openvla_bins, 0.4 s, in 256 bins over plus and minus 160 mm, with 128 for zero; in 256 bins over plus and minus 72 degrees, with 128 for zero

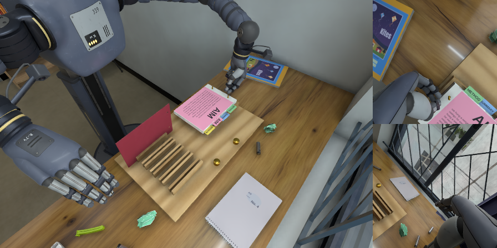R -189 100 393, 18 67 72, 89 20 -42, 96, tips 15 -12 123, 21 106 124, 4 106 125, -13 107 122, -28 104 102. L 167 -142 822, -57 77 28, -56 -12 -82, 0, tips 16 -42 122, 23 -56 124, 6 -55 123, -10 -41 60, -21 -40 55. Camera 630, -3 -62 -78

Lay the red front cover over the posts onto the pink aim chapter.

128 128 128 128 128 128 255 128 128 128 128 128 128 128 128 128 128 128 128 128 128 128 128 125 124 128 128 128 40 128 129 128 128 127 128 128 127 128 128 128 129 128 128 129
